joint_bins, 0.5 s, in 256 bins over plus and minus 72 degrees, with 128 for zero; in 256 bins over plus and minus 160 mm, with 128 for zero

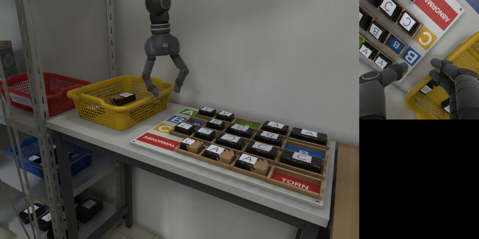R joints 84 40 -114 120 -72 -23 36, 591 -216 126, 8 -9 -99, -67 73 -12, 49, tips 0 -36 177, 15 35 178, -15 35 179. Torso joints 889. Base. Camera -124 -772 398, 76 52 -39, 59 -81 5

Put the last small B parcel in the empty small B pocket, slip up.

136 101 117 113 125 138 176 81 128 128 128 128 128 128 128 128 128 130 128 128 128
